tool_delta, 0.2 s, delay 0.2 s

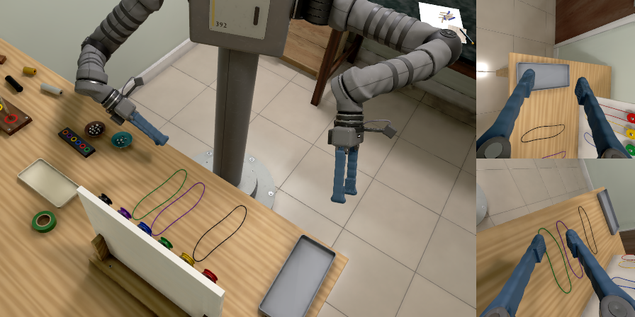R -164 965 790, 74 62 -26, 39 -71 -59, 36. L 321 817 529, 4 74 -67, -59 -52 -62, 70. Camera 1093, 6 80 60, 100 -8 0

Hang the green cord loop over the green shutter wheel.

R493504518518495466500 L501493504500500500500
